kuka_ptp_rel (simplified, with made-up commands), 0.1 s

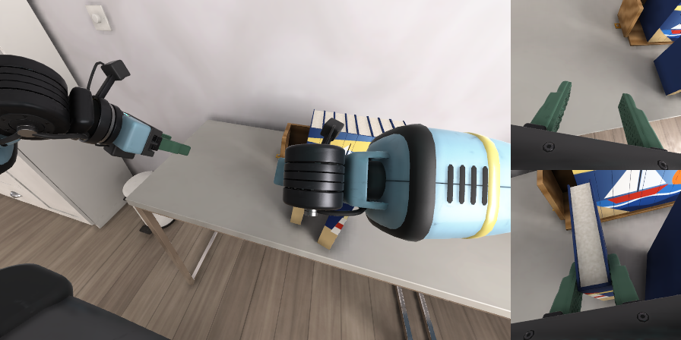R joints 127 13 -93 112 -131 93 99, 540 6 159, 73 -1 -69, -1 -100 0, 29. L joints 130 81 -81 136 -104 64 41, 484 292 229, 68 -25 -69, -34 -94 0, 57. Torso joints 356. Base. Head 17 42. Camera 212 25 463, 71 22 -67, 30 -96 0

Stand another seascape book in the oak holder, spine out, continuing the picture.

R: PTP_REL {A1 0.81, A2 -1.42, A3 1.05, A4 -3.51, A5 1.07, A6 -0.64, A7 -2.22}
R: GRIP(17.7)
L: PTP_REL {A1 -0.03, A2 0.02, A3 -0.03, A4 -0.06, A5 0.01, A6 -0.06, A7 -0.07}
